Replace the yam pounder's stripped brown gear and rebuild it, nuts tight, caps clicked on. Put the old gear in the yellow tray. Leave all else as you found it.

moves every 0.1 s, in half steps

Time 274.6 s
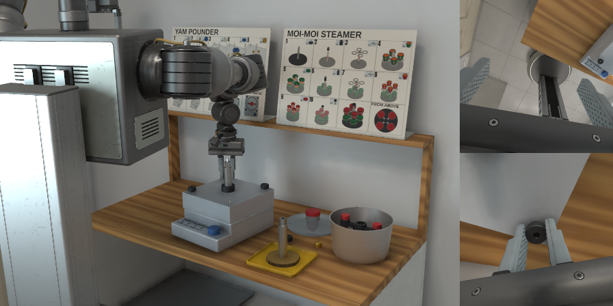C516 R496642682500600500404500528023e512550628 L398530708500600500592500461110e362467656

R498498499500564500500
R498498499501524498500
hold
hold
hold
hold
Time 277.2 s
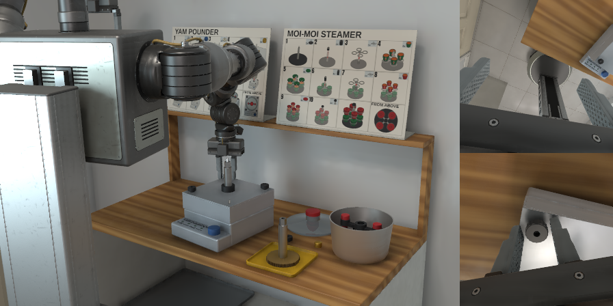C516 R496642682500600499598500481034e510541630 L398530708500600500592500461110e362467656

R500498500502392501500e504496500
R500500500500392500500e501502498
R500500500500390500500e500502500
R498500499499390502500e500500500
R500498500500390500500e501496498
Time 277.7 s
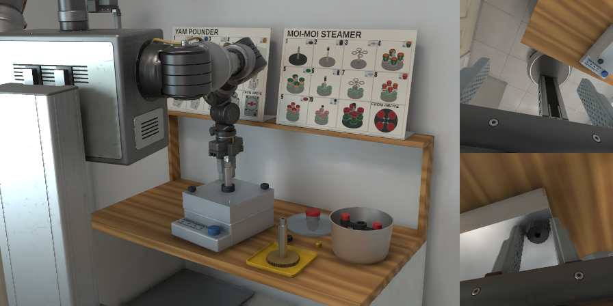C516 R495642682500600500574500568034e510541630 L398530708500600500592500461110e362467656

R502500501500400500466e499504502
R500500500500436500500
hold
hold
hold
hold
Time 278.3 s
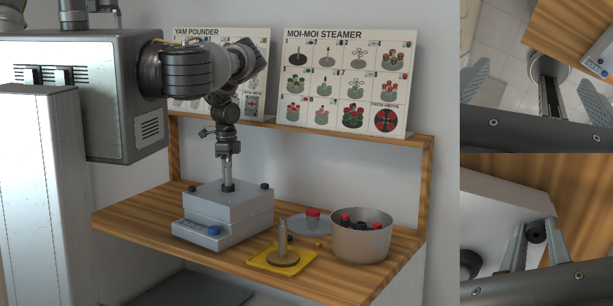C516 R496642682500600500524500597024e510541630 L398530708500600500592500461110e362467656

R499500497500544500500
R499500497500590500500
R499500497500606500500
R499500497500608500500
R499500497500608500500
